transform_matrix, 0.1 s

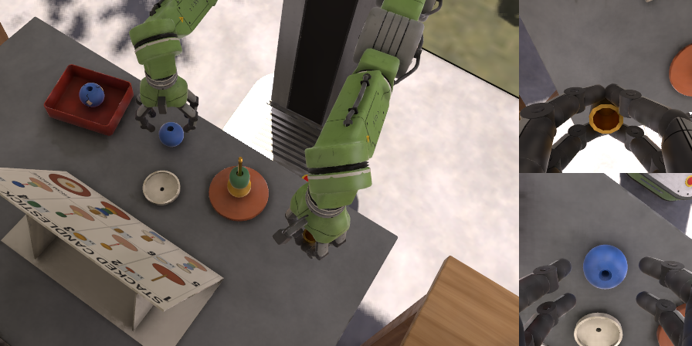R 489 -129 78, 0 0 -100, -51 86 0, 60, tips 19 -38 146, 18 38 146, -18 38 146, -18 -37 146. L 624 265 215, 0 0 -100, -41 -91 0, 0, tips 20 6 146, 18 -8 146, -18 -7 146, -18 9 146. Base. Camera 972 307 1073, -42 -18 -89, -49 87 5
right matrix: -0.860 -0.511 0.002 0.489 -0.511 0.860 0.001 -0.129 -0.002 0.000 -1.000 0.078; gripper: 0.060; thumb: 0.019 -0.038 0.146; index: 0.018 0.038 0.146; middle: -0.018 0.038 0.146; ring: -0.018 -0.037 0.146
left matrix: 0.913 -0.409 0.002 0.624 -0.409 -0.913 0.004 0.265 0.000 -0.004 -1.000 0.215; gripper: 0.000; thumb: 0.020 0.006 0.146; index: 0.018 -0.008 0.146; middle: -0.018 -0.007 0.146; ring: -0.018 0.009 0.146
base: 0.000 0.000 0.000

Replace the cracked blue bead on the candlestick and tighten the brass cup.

right matrix: -0.860 -0.511 0.001 0.490 -0.511 0.860 0.001 -0.130 -0.002 0.000 -1.000 0.058; thumb: 0.019 -0.037 0.146; ring: -0.018 -0.038 0.146
left matrix: 0.913 -0.409 0.002 0.624 -0.409 -0.913 0.003 0.265 0.001 -0.004 -1.000 0.216; thumb: 0.019 -0.001 0.143; index: 0.018 0.004 0.141; middle: -0.018 0.004 0.141; ring: -0.018 -0.002 0.141
